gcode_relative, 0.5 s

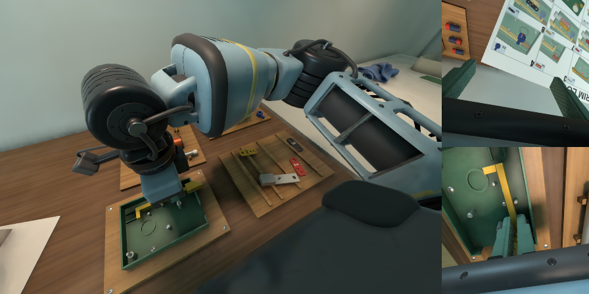R 396 -9 43, 0 0 -100, 100 -1 0, 7. L 397 300 317, 41 0 -91, 0 100 0, 110. Base. Head -27 48. Camera 228 -36 339, 60 -31 -74, -45 -89 0

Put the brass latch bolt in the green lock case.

T1 G91 G1 X0.1 Y-0.2 Z-7.0 A0.0 B0.0 C0.0 S0.3
